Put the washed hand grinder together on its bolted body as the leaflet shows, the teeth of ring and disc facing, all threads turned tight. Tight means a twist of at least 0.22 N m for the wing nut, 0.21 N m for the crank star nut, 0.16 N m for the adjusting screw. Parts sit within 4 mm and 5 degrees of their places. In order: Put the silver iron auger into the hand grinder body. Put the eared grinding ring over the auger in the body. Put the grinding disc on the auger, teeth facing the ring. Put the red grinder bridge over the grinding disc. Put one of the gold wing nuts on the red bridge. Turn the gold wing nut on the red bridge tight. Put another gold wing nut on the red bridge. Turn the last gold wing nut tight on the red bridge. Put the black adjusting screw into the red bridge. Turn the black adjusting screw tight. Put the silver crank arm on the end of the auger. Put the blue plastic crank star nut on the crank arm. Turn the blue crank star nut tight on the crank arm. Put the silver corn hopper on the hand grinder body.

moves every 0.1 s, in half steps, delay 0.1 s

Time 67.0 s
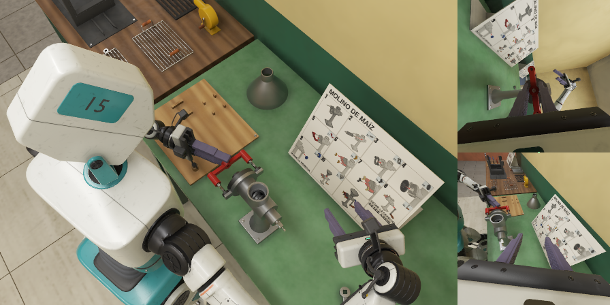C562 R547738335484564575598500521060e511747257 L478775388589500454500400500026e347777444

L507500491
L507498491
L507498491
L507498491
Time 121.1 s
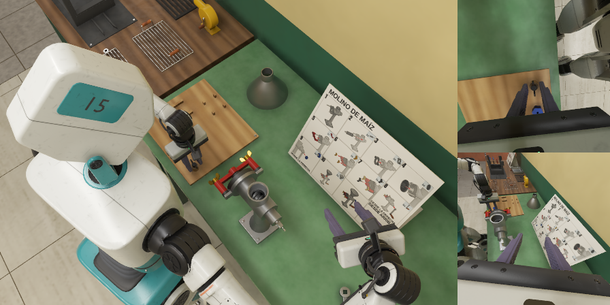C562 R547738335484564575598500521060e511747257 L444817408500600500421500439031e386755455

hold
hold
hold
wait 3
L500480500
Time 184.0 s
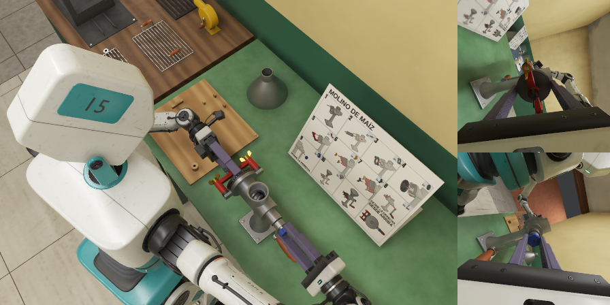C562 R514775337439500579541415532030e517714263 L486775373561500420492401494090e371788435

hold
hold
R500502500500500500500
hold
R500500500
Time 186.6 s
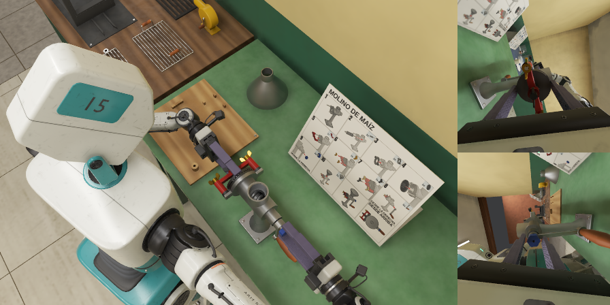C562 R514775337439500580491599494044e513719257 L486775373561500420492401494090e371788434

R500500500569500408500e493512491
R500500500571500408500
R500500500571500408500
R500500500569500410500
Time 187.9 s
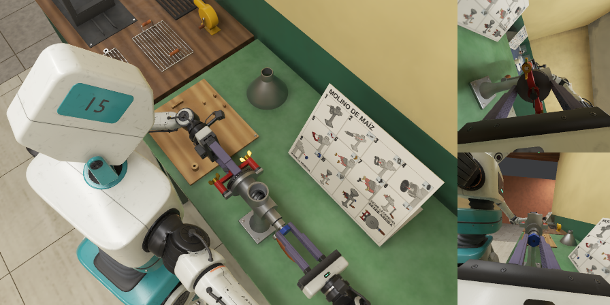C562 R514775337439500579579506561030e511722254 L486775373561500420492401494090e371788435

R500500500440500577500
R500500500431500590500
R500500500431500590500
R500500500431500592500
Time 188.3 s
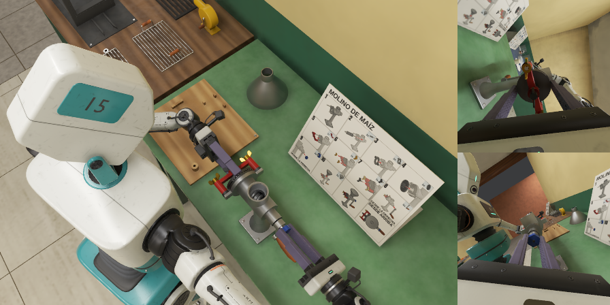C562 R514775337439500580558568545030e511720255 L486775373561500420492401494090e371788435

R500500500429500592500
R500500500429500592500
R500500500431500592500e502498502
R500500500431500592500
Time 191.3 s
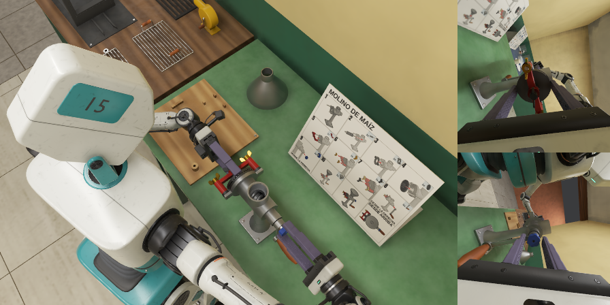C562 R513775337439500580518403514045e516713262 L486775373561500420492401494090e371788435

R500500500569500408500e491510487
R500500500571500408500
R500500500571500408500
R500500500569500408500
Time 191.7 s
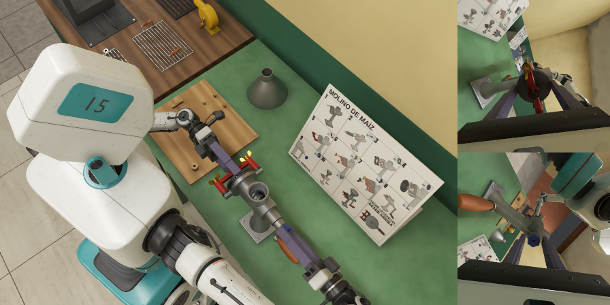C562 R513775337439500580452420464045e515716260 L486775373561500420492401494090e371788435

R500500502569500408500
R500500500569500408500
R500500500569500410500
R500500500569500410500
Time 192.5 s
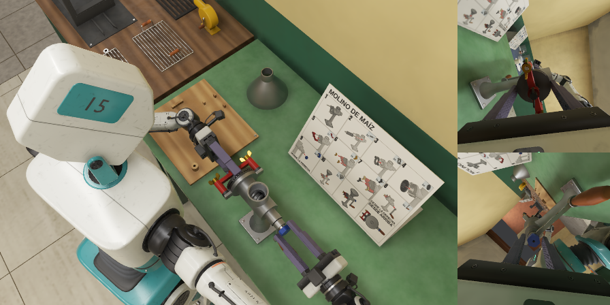C562 R513775337440500580445573459045e513718258 L486775373561500420492401494090e371788435

R500500500569500408500
R500500500569500410500e493510491
R500500500571500410500
R500500500571500408500
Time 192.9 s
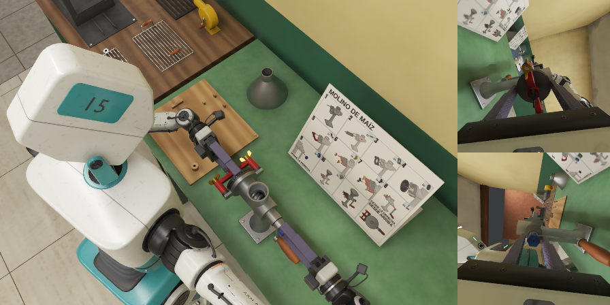C562 R513775337439500580509599507045e512719256 L486775373561500420492401494090e371788435

R500500500569500408500
R500500500569500408500
R500500500569500408500
R500500500565500415460
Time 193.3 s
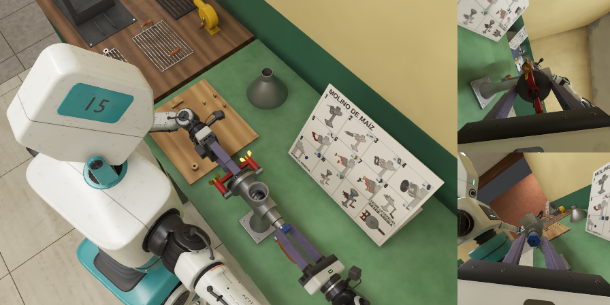C562 R513775337439500579566555551045e511721255 L486775373561500420492401494090e371788435

R500500500541500446460
R500500500514498482460
R500500500502498498466
hold
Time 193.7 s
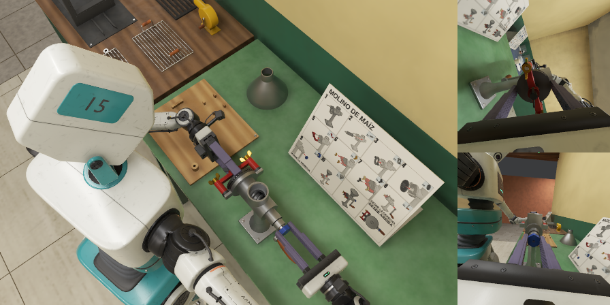C562 R513775337439500579579507561031e511721254 L486775373561500420492401494090e371788435

R500500500500500500500
hold
hold
R500500500473500537500
R500500500445500572500
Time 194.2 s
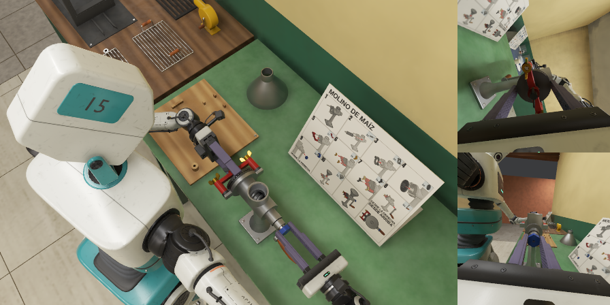C562 R513775337439500579579510560031e511721254 L486775373561500420492401494090e371788435

R500500500435500587500
R500500500433500587500e500500500
R500500500433500587500
R500500500435500587500
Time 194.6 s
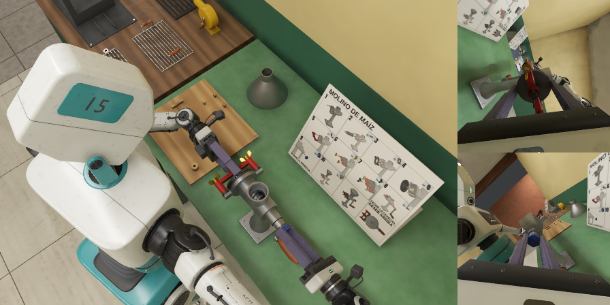C562 R513775337439500580549579537031e511720255 L486775373561500420492401494090e371788435

R500500500433500587500
R500500500433500587500
R500500500433500587500
R500500500433500587500
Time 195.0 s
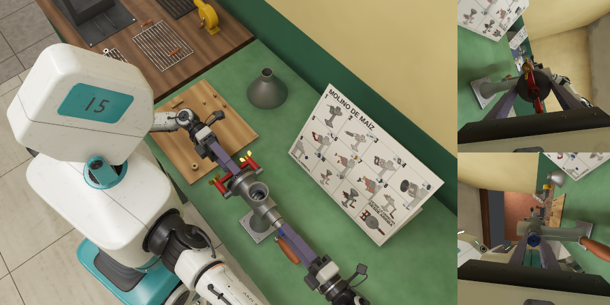C562 R513775337440500580487599490031e512719256 L486775373561500420492401494090e371788435

R500500500433500587500
R500500500435500587500
R500500500433500587500
R500500500438500579500
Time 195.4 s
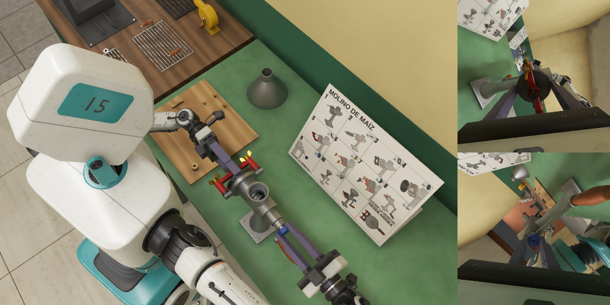C562 R513775337440500580434555450031e513718258 L486775373561500420492401494090e371788435

R500502500462500550500
R500502500486500518500
hold
hold
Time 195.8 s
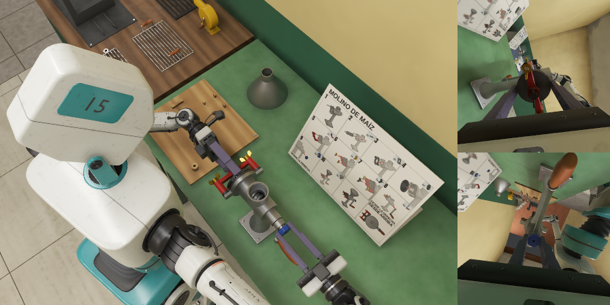C562 R513775337440500580422520441031e514717259 L486775373561500420492401494090e371788435

R500502500483500520500
R500502500469500541500
R500502500462500548500
R500502500462500550500
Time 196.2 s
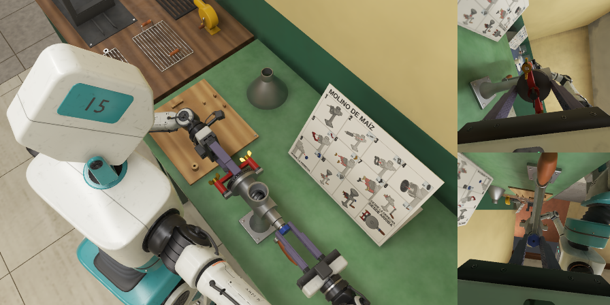C562 R513775337440500580420495440031e514716259 L486775373561500420492401494090e371788435

R500502500462500550500
R500502500462500550500e498500498
R500502500462500550500
R500502500462500550500
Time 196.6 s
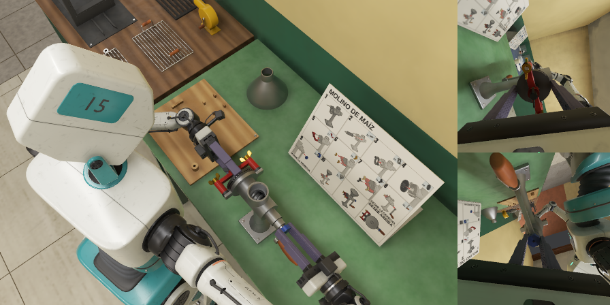C562 R513775337439500580431450448031e514716259 L486775373561500420492401494090e371788435

R500502500462500550500
R500502500462500550500
R500502500462500550500
R500502500460500550500
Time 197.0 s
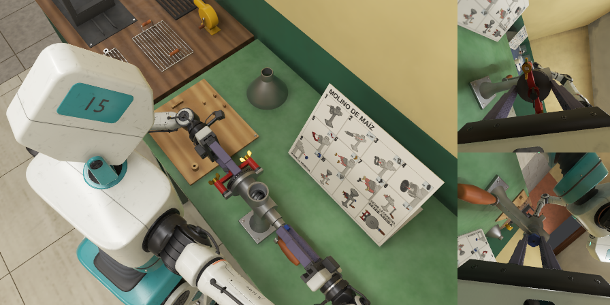C562 R513775337439500580456416467031e515715260 L486775373561500421492401494090e371788435

R500502500460500550500
R500502500460500550500
R500500500462500552500
R502500500462500552500
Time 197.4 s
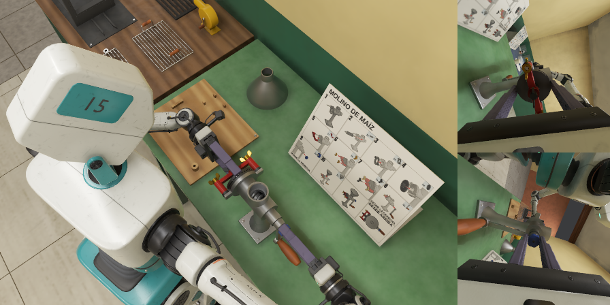C562 R513775337439501579491401493030e516714261 L486775373561500421492400494090e371788435

R502500500460500552500
R502502500462500550500
R500500500502500498500 L500500500500500500500
hold
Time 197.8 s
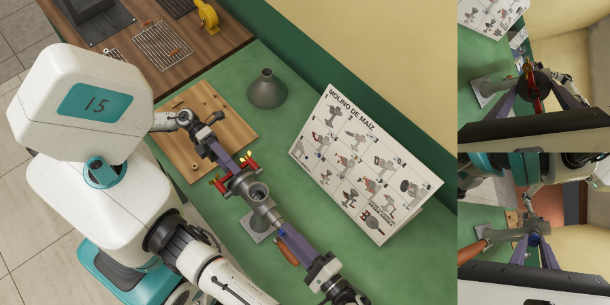C562 R513775337439500579522404517030e516714262 L486775373561500421494400495090e371788435

hold
hold
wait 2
R500500500486500516500
R500500500476500531500
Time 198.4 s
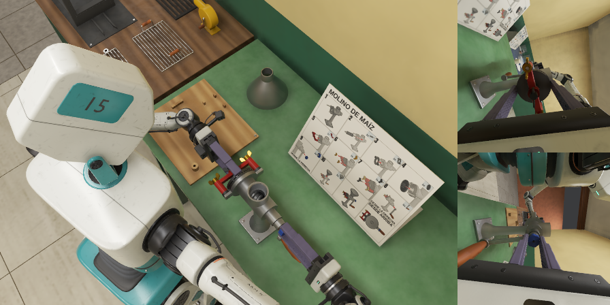C562 R513775337439500579513401510029e516714262 L486775373561500421493400495090e371788435

R500500500481500524500
hold
hold
R500500500496500503516
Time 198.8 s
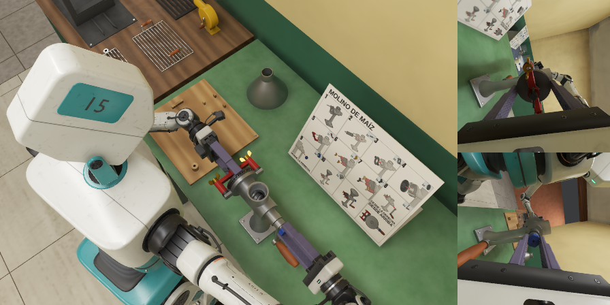C562 R513775337439500579526406520029e517714262 L486775373561500421495400496090e371788435

hold
hold
hold
hold
hold
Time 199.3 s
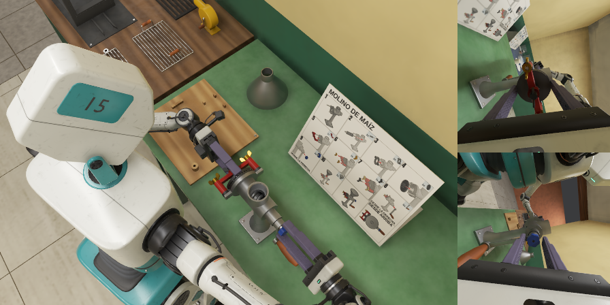C562 R513775337439500579527406522046e517714262 L486775373561500421493400495090e371788435

R503500494
R520498468
R535496440
R531490423
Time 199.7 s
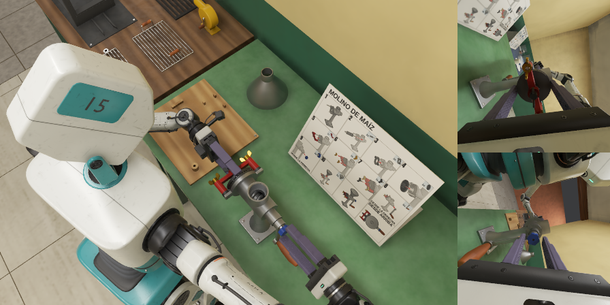C562 R516775332439501579528406522046e517713262 L486775373561500421493400495090e371788435

R518482420
R510484435
R505490458
R502494480
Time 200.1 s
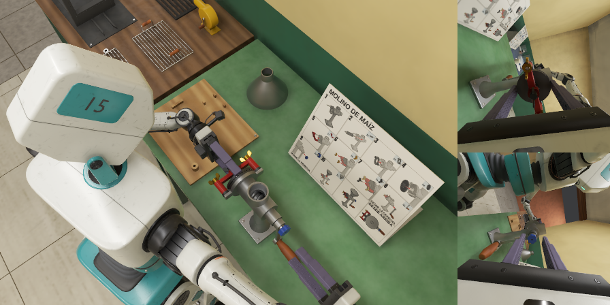C562 R520772317439501579528407522046e516711262 L486775373561500421493400495090e371788435

hold
hold
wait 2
L500500500493500507500
L500500500488500515516
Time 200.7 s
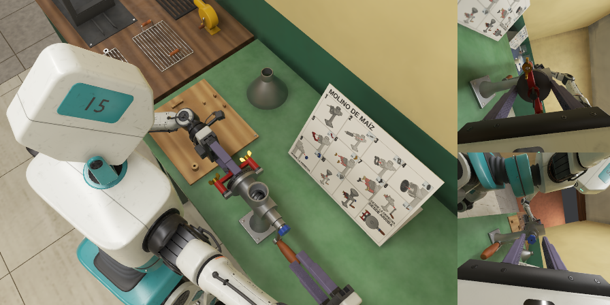C562 R520771316439501579528407522046e516711262 L486775373561500421493400495090e371788435

L500500500491500511500
hold
hold
hold
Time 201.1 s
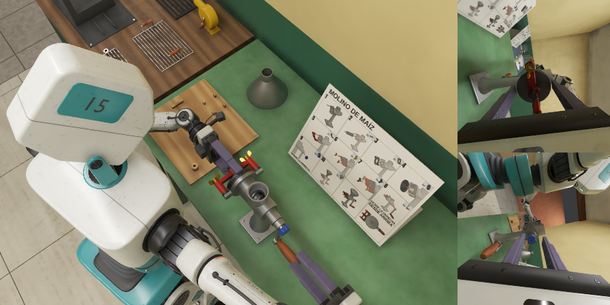C562 R520771316439501579528406522046e516711262 L486775373561500421501400501106e371787435

hold
L498500502
L488500515
L476500533
R500500500 L459500556
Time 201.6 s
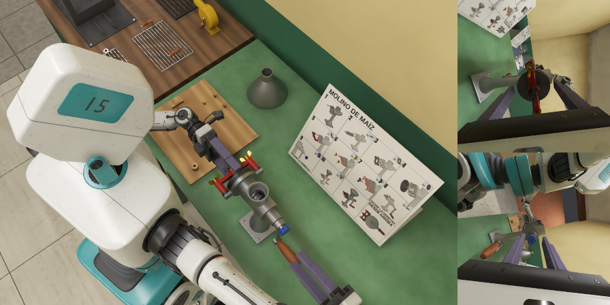C562 R520771316439500579528406522046e516711262 L484775376561500421501400501106e370787435

L449502574502498498460
L461506590513494493500
L482510603524488487500
L506516616537480480500
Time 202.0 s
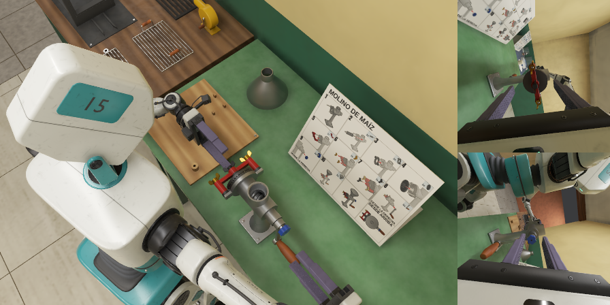C562 R520771316439501579528406522046e516711262 L476776393564503423497400494106e359785439

L525522626547474475500
L533524631553474476500
L533524631557476479500
L531522631559478481500
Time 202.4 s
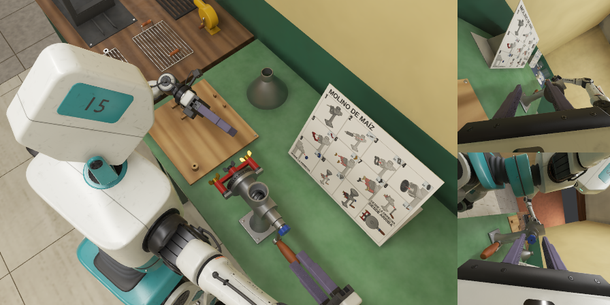C562 R520771316439501579528406522046e516711262 L481781420578515439484411458066e356780443

L530522633560478483500
L530524633562480487500
L530522633561482491500
L529522632563484493500
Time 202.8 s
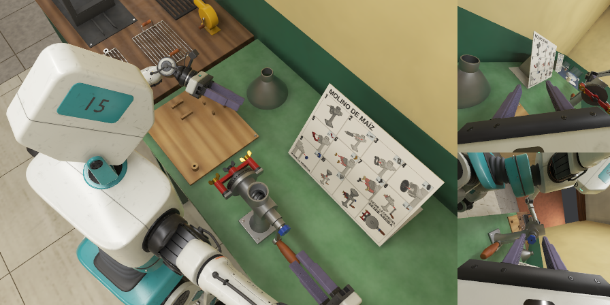C562 R520771316439501579528406522046e516711262 L487786449588528461484441421066e358776446

L527522628563484497500
L524518616556486501500
L521516597548490502500
L516514572536494502500
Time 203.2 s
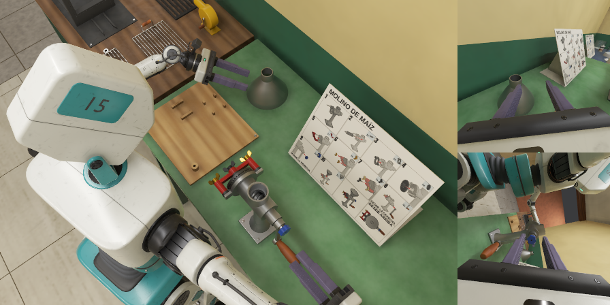C562 R520771316439501579528406522046e516711262 L493790476591539485492481402066e365772450

L510510554526494503500
L506506535518496502500
L504502521510496501500
L503502508
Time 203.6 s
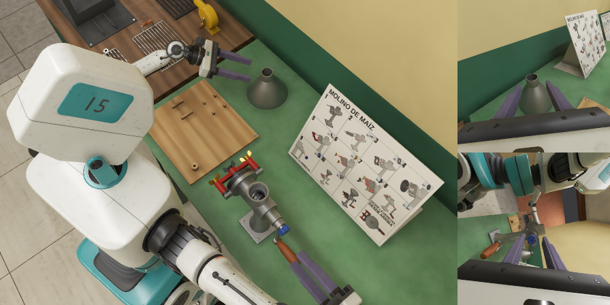C562 R520771316439501579528406522046e516711262 L495792486591542495495499400066e369769451

hold
hold
hold
hold
L514510500500502486500
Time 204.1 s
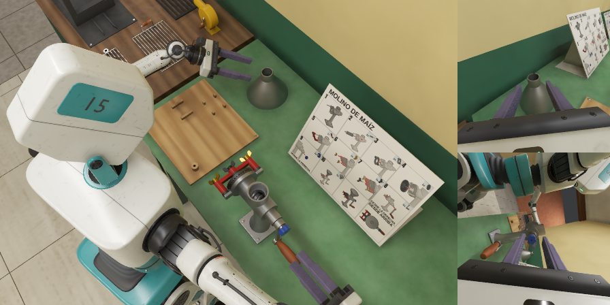C562 R520771316439501579528406522046e516711262 L495792487591542496496500400066e369769451

L527520497500502470500
L532526498498500464500
L530522500498498464500
L530522500500498464500
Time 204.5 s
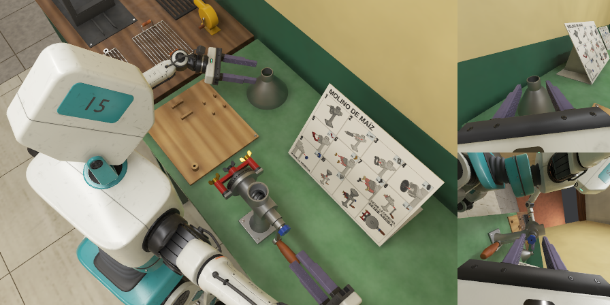C562 R520771316439501579528406522046e516711262 L501796486597522495495500400066e374777445

L532522500500498468500
L538516499501500478500
L541506497501500488500
L534502498501498494500
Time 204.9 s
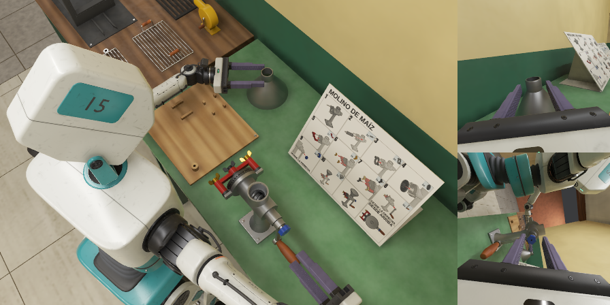C562 R520771316439501579528406522046e516711262 L508799486600502495495500400066e389781436

L524502499
L512500501
hold
hold
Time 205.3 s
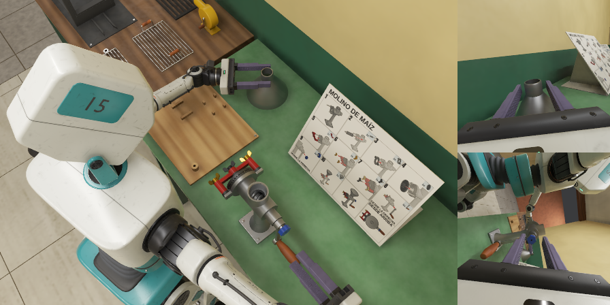C562 R520771316439501579528406522046e516711262 L512800486600500496496500400066e396777436

L500500500500500502460
L500500500500500500460
L500500500500500500460
L500500500500500500460
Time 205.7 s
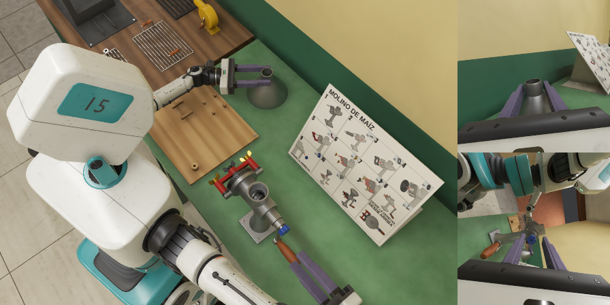C562 R520771316439501579528406522046e516711262 L512800486600500496496500400045e396777436

L500502500500500500490
L500502500500500500490
L500502500500500500490
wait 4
L500480500
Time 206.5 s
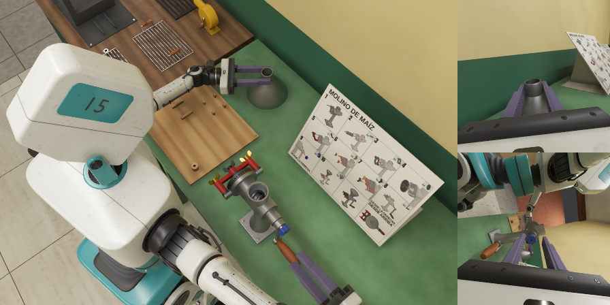C562 R520771316439501579528406522046e516711262 L512799486600500496496500400045e396777436

L500456500
L500416500
L500394498
L499392490496504498500
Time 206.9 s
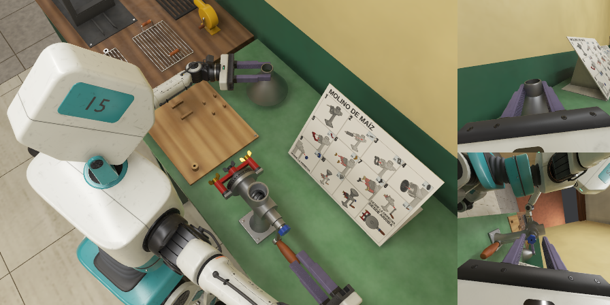C562 R520771316439501579528407522046e516711262 L512791486600501496496500400045e391779437

L498400484490504499500
L497412475482504500500
L498420466478506499500
L497434455472510501500
